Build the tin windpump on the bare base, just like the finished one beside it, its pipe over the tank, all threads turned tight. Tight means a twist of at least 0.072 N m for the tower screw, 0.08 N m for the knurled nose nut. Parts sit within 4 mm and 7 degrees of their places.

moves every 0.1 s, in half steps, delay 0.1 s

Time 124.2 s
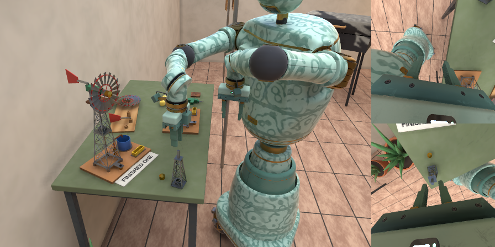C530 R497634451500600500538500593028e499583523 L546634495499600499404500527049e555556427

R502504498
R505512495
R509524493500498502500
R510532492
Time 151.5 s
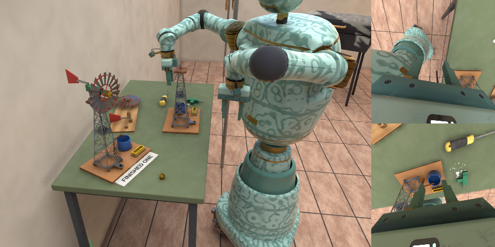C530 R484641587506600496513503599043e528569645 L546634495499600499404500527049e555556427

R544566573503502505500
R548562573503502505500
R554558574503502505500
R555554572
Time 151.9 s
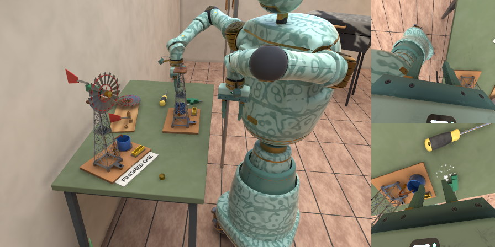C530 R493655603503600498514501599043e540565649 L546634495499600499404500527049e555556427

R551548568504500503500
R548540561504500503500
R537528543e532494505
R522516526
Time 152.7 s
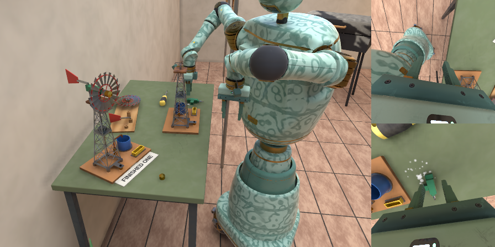C530 R505666618501600500515500599043e548562650 L546634495499600499404500527049e555556427

hold
hold
R499504496500502502500
R497510493
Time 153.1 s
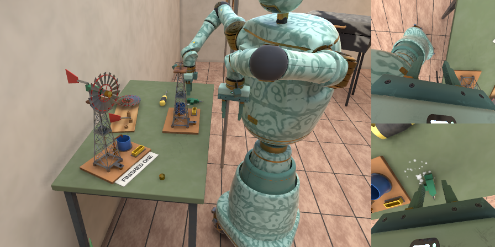C530 R505667618500600500515500599043e548562650 L546634495499600499404500527049e555556427

R497518491501502504500
R498526489
R499532492501500504500
R499534496
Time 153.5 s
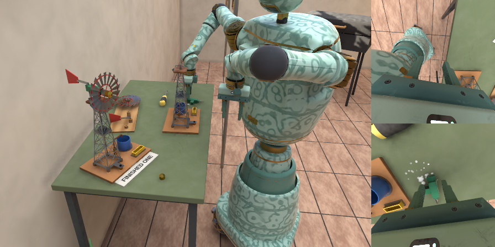C530 R505672617498600501516500599043e545565650 L546634495499600499404500527049e555556427

R501530496
R500524498
R500518500
R502510500
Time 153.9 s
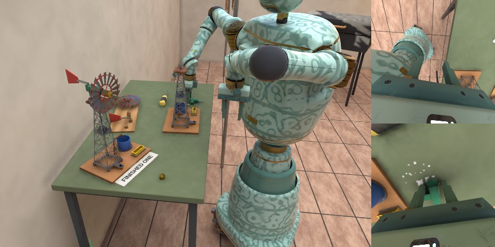C530 R504678616497600501516500599043e541568649 L546634495499600499404500527049e555556427

R502504500
hold
hold
R500500500500500500460
R500500500500500500460
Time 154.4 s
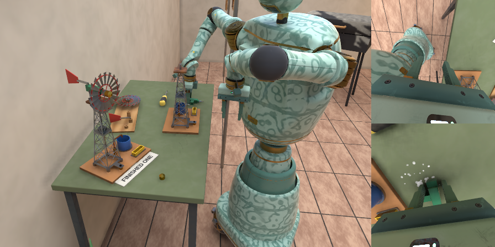C530 R505678616497600501516500599040e540568649 L546634495499600499404500527049e555556427

R500498500500500500475
hold
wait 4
R500492500
R500484500
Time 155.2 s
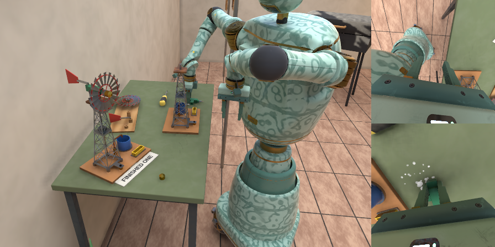C530 R505678616497600501516500599023e540568649 L546634495499600499404500527049e555556427

R500468498
R499454496
R490440488
R479430478e524484502
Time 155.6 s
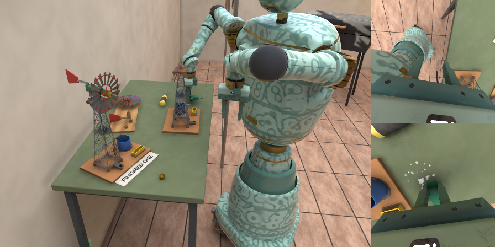C530 R504671616497600501516500599023e545564650 L546634495499600499404500527049e555556427

R467420468
R458414458
R453410453500502500500
R452412451
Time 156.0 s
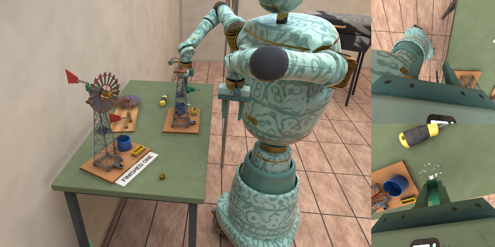C530 R497653609497600501516499599023e546562649 L546634495499600499404500527049e555556427

R455416454
R460426459e466514494
R469446470
R479464480
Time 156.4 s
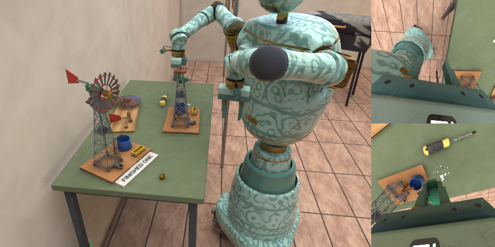C530 R488637600497600501517499599023e540563648 L546634495499600499404500527049e555556427

R492482490
hold
hold
R500500500
hold
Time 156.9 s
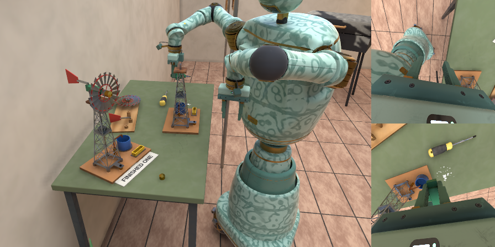C530 R487634598497600501517499599023e539564648 L546634495499600499404500527049e555556427

hold
B500504495
B501515481
B503528463
B504537449
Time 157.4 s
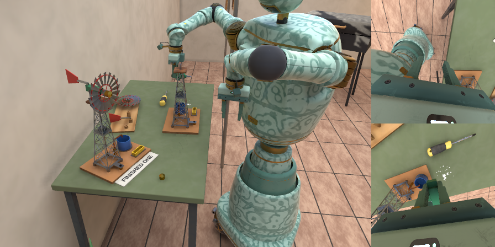C530 R491634599498600501520500598023e547564646 L546634494499600498405500530049e552556424

B504541444
B504537449
B503527463
B501513483
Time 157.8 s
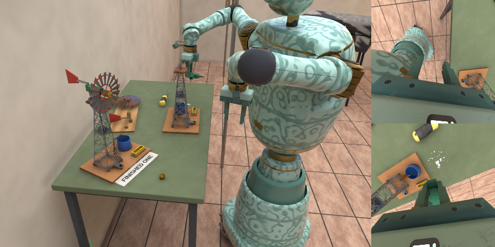C530 R509633600497600502535499594023e570564639 L548634488499600499410499544049e543556419

hold
hold
hold
hold
